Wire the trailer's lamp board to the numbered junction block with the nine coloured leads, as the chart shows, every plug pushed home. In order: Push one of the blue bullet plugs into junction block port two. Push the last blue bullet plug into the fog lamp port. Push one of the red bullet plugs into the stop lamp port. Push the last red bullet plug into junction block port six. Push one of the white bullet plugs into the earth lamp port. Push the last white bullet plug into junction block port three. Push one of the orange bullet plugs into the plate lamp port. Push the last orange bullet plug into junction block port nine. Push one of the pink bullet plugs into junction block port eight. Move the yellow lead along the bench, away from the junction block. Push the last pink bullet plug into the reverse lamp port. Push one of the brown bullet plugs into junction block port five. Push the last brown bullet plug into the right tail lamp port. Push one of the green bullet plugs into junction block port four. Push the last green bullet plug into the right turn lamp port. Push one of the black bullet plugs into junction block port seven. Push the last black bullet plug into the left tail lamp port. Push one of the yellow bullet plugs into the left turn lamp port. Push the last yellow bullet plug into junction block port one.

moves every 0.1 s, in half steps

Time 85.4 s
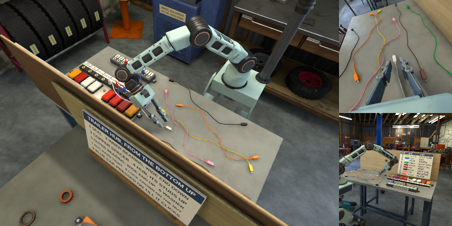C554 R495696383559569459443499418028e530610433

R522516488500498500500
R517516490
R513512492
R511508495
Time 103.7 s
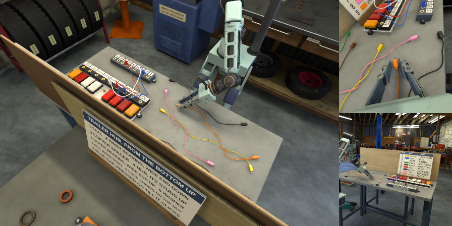C554 R521701414429570509513500599027e569594474

R500500500
hold
hold
hold
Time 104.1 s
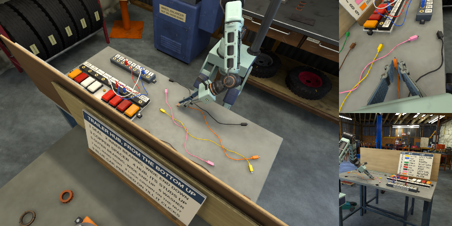C554 R521701414429570509513500599012e569594474

hold
hold
R494480501499504497500
R488458504497510493500
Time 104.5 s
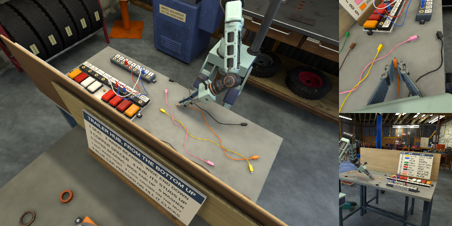C554 R521699414429570510514500599011e569594475

R485444504496518488500
R482442505498524484500
R481438504497530483500
R479436505495532482500e478502512
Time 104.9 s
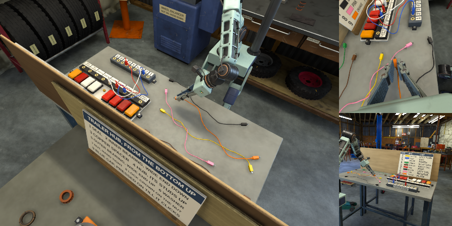C554 R517686415440578519531501595011e568591479

R477436509492532483500
R473438511492534483500
R472438513491534484500
R469440518490532483500
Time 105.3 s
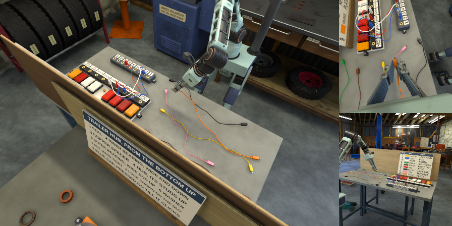C554 R512672417457586527554500584011e563592481

R464446524488532485500
R459448528488532485500
R459456532487532487500
R455462537486532488500
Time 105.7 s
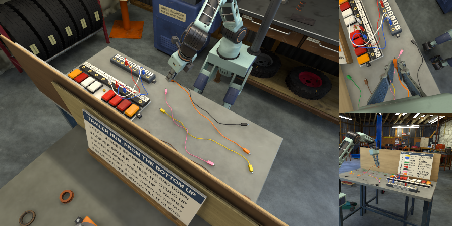C554 R504661423475593527573500569011e558593484

R455466542486532488500
R452470542485534487500
R453474545483532489500
R451480547484532492500
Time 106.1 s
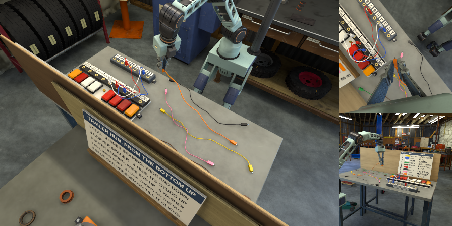C554 R493654433490598519587499549011e552594490

R450482548483532493500
R450486548483532493500
R451488547482532495500
R448490545483532496500
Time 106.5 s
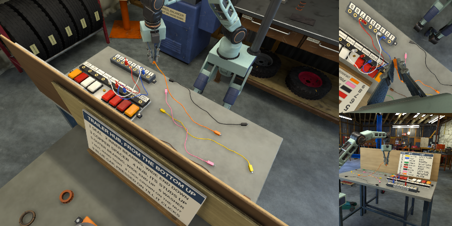C554 R482650443498600507597500525011e547595497

R445492542482532498500
R445496538481532499500
R444498537481532499500
R440502535480532501500
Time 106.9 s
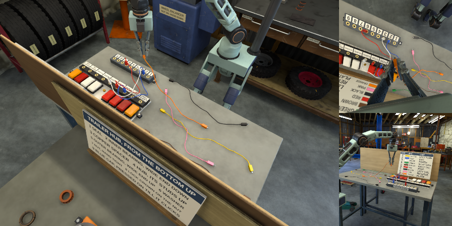C554 R470649452500600493600500501011e542597504

R438506528480532501500
R438508523479532503500
R437514518481532504500
R438516513481532507500e483510529
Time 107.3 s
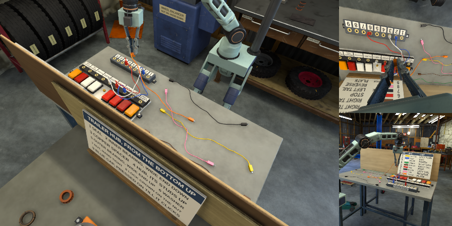C554 R456651457496598478597499476011e537600509

R438520509483532508500
R441522506483532508500
R440524500482532509500
R441526499482532512500
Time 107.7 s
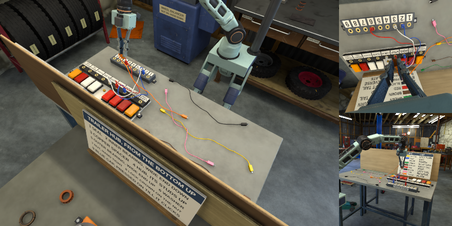C554 R443656458484593468588499453011e535602514

R443530498482534512500
R445530496484534513500
R445532496485532514500
R447536496485532514500
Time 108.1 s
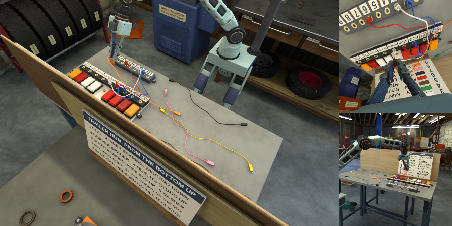C554 R430663458467587463574499433011e535601516

R449542497487532515500
R455544496487532515500
R462552496489534517500
R470558494490532518500
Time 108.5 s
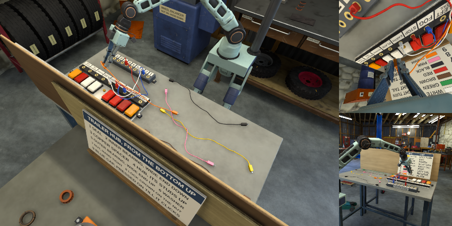C554 R420673457449579465555499416011e535601514

R477556494493526517500
R483554496494522513500
R487550498
R488540499
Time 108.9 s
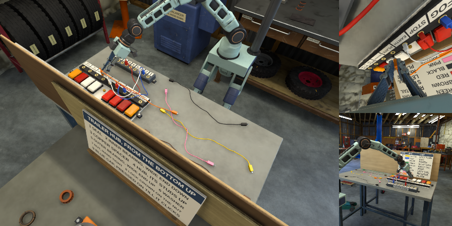C554 R416685456437572470541499409011e535602508

R493524500
hold
hold
R502498501500502500500
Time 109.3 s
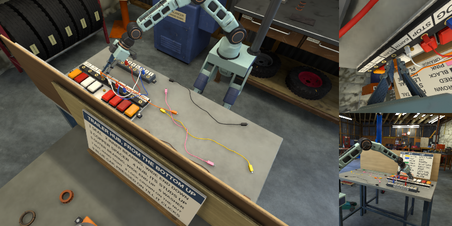C554 R415688456437572470542499409011e534604508

hold
hold
hold
R500504500
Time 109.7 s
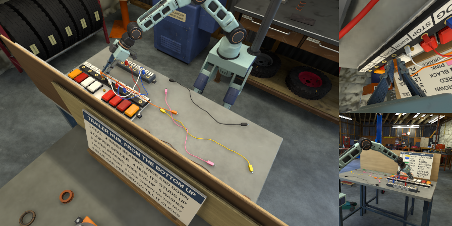C554 R415688456437572471541499409011e534604507

R502506501502498501500
R502510501
R500510500
R500510500
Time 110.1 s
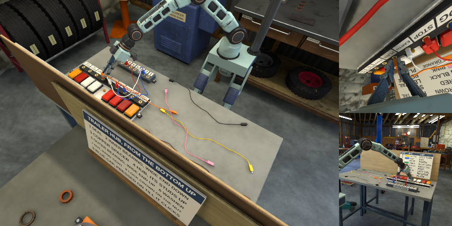C554 R415690457437572471541500409011e534604507

R500510500
R502514501
R502518501502500497500
R504522501502500494500
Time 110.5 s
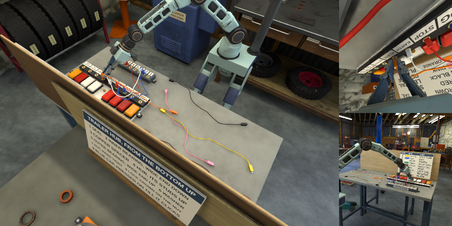C554 R415690457436571471541500409011e533605507

R504526501503502492500
R506530502
R508532503504500491500
R508538503
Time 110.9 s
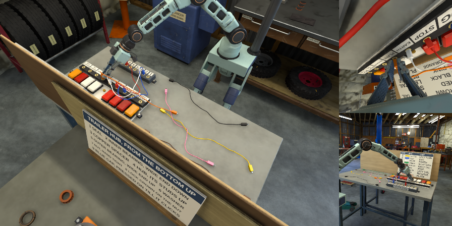C554 R415691456436571471541500409011e533605506

R509542504
R511546505505500489500
R511550505506500485500
R511554505
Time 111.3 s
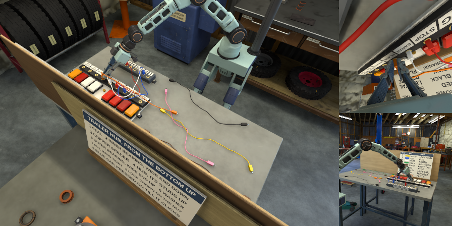C554 R415692457436572471541500409011e533605506

R512556503506500485500
R512558503
R512562503507500483500
R514568505
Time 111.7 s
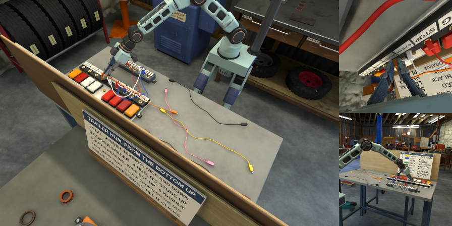C554 R415692457437572472541500409011e532606506

R514572505507500483500
R494508498501500498500
hold
hold
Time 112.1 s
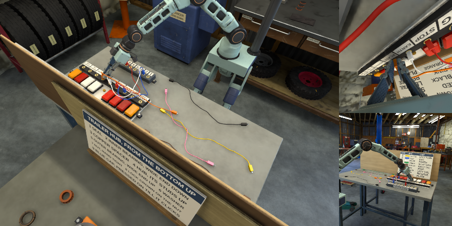C554 R415692457437573472541500409011e533605506

hold
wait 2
R497504498
R496502499
hold
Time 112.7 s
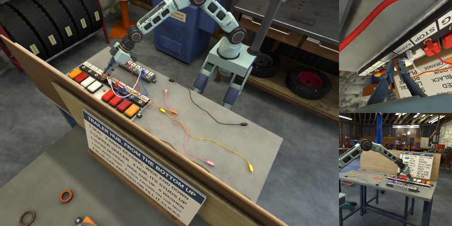C554 R415692457438573472541500409011e533605506

hold
R500500500500500500500
hold
hold
hold
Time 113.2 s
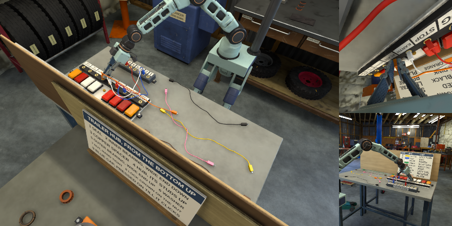C554 R415692457438573472541500409011e533605506

R500502500500500500516
hold
hold
R500500500
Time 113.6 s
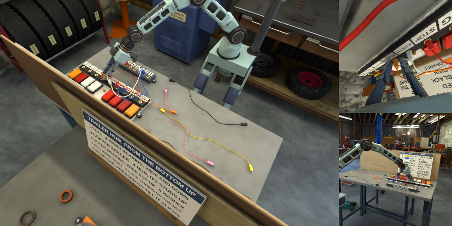C554 R415692457438573472541500409028e533605506

hold
hold
R505478503499500502500
R513454506
R520430509500504493500
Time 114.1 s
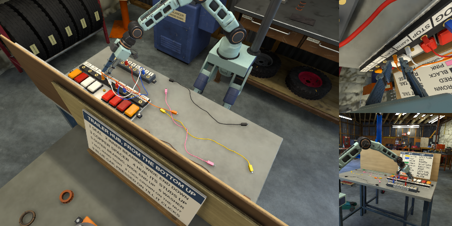C554 R417685458438573472540499409028e535602507

R528420509501508484500
R537408510501510477500
R545408511500512471500
R560414507501514467500
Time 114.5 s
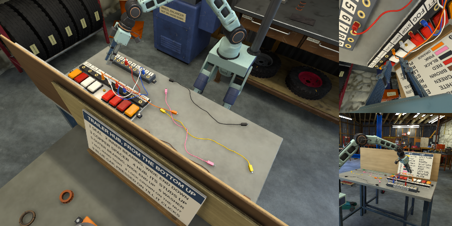C554 R426666460450583477532493406028e542596507

R575428503502516465500
R587442496501516467500
R597456493499514466500
R602468489500514464500
